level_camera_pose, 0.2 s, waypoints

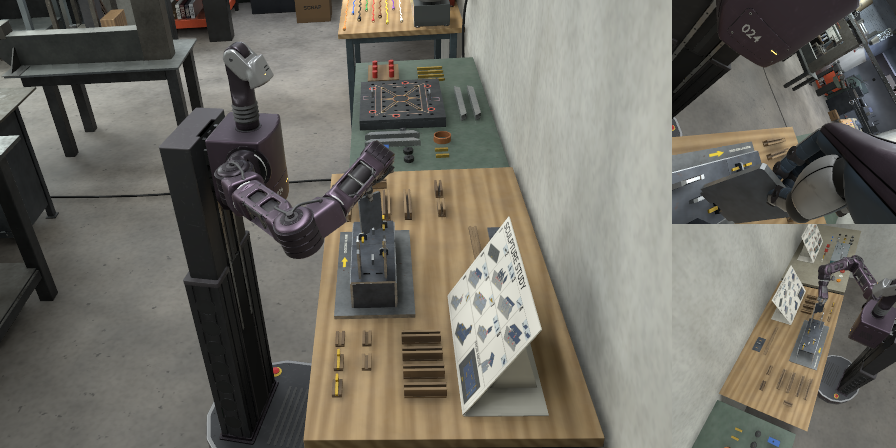R 17 897 1452, 20 96 17, -49 -6 87, 0, tips 12 32 104, 20 45 106, 5 45 105, -8 33 51, -17 32 45. Base. Camera 1246, -4 56 83, 100 7 0
R504724613520596517451494587000t500500500i500500500m500500500r500500500l500500500 B500500500

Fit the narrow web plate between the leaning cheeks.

R504726613520596517451494587000t507541470i494478487m499480486
